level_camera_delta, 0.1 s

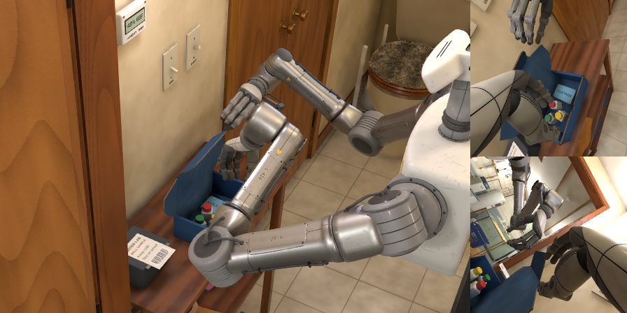R 51 1200 1634, -61 49 -63, 7 -75 -66, 44, tips 14 21 134, 25 81 135, 6 81 135, -12 82 131. L 80 1230 1442, -3 97 -25, 47 -20 -86, 46, tips 13 -19 134, 24 -81 135, 7 -81 135, -11 -82 131. Base. Camera 1426, 3 62 78, 100 -5 0

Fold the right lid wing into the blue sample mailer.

R501503504515492507501t500500500i500500500m500500500r500500500 L484489483494528497499t500499500i500500500m500500500r500500500 B500500500
